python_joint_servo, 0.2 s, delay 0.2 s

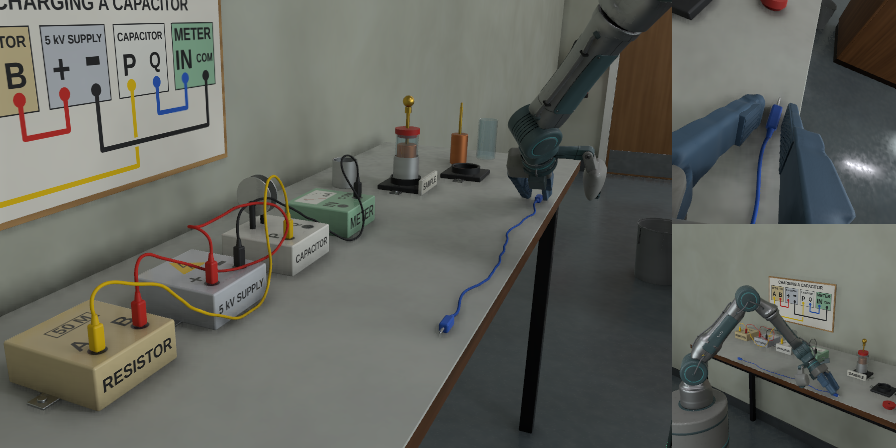R joints 19 32 109 -87 38 -57, 579 -348 875, 24 -73 -64, -94 -35 5, 23. Torso joints 57. Base. Camera -41 943 1237, 66 -69 -31, -72 -69 1
arm.servo_j([0.328, 0.567, 1.904, -1.518, 0.665, -0.995])
arm.gripper.move(0.023)
torso.move(0.057)
base.move(0.000, 0.000, 0.000)

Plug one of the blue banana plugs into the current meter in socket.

arm.servo_j([0.328, 0.583, 1.906, -1.540, 0.664, -0.967])
